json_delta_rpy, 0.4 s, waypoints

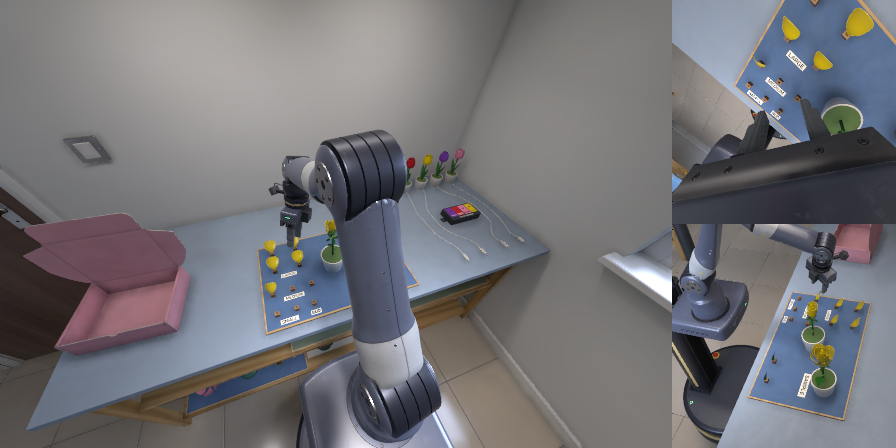R 504 100 222, -16 20 -97, 81 -53 -24, 45. Base. Camera 18 127 751, 67 -23 -70, -32 -95 0

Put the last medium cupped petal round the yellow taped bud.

{"arm": {"position": {"x": -21.0, "y": 68.9, "z": -69.8}, "rotation": {"roll": -10.3, "pitch": -1.2, "yaw": -29.5}}}
